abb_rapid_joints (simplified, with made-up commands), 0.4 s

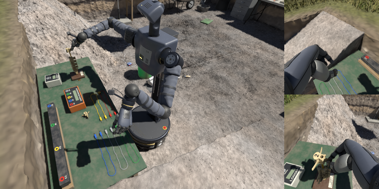R joints 103 98 -111 105 37 -80 136, 426 -675 1056, 50 -20 -84, -34 -94 2, 0, tips 16 39 124, 16 54 125, 6 45 63, -10 43 56, -22 41 51. L joints 41 28 -9 110 9 -108 78, 607 331 1127, 44 -26 -86, -46 -89 3, 8, tips 15 -30 124, 16 -63 125, 6 -44 74, -10 -40 66, -21 -39 60. Torso joints 761. Base. Camera 783 726 1831, -46 -51 -72, -77 64 4
T_ROB_R: MoveAbsJ [103.4,98.3,-110.8,105.4,36.7,-79.8,135.9], v10, fine, tool0;
T_ROB_R: g_MoveTo 0.0;
T_ROB_R: Set_thumb [15.8,39.1,123.9];
T_ROB_R: Set_index [16.3,53.6,125.4];
T_ROB_R: Set_middle [6.5,45.1,62.9];
T_ROB_R: Set_ring [-10.2,42.6,55.8];
T_ROB_R: Set_little [-21.8,41.4,51.2];
T_ROB_L: MoveAbsJ [41.2,27.6,-8.6,110.3,8.7,-108.2,77.6], v10, fine, tool0;
T_ROB_L: g_MoveTo 8.2;
T_ROB_L: Set_thumb [15.1,-30.3,123.9];
T_ROB_L: Set_index [15.5,-63.2,125.3];
T_ROB_L: Set_middle [6.5,-43.8,74.3];
T_ROB_L: Set_ring [-10.0,-40.5,66.0];
T_ROB_L: Set_little [-21.2,-38.9,59.5];
Set_torso [760.6];
Set_base [0.0,0.0,0.0];

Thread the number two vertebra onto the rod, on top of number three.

T_ROB_R: MoveAbsJ [99.1,96.6,-114.8,103.6,34.3,-74.6,142.6], v150, fine, tool0;
T_ROB_R: Set_thumb [18.0,52.0,119.0];
T_ROB_R: Set_index [18.4,40.3,120.2];
T_ROB_R: Set_middle [6.5,45.0,62.7];
T_ROB_R: Set_ring [-10.5,42.1,56.0];
T_ROB_R: Set_little [-21.1,40.5,51.9];
T_ROB_L: g_MoveTo 8.1;
T_ROB_L: Set_thumb [15.3,-30.6,123.9];
T_ROB_L: Set_index [15.1,-62.6,125.5];
T_ROB_L: Set_middle [6.4,-43.9,74.4];
T_ROB_L: Set_ring [-10.0,-40.6,66.2];
T_ROB_L: Set_little [-20.9,-38.8,59.4];
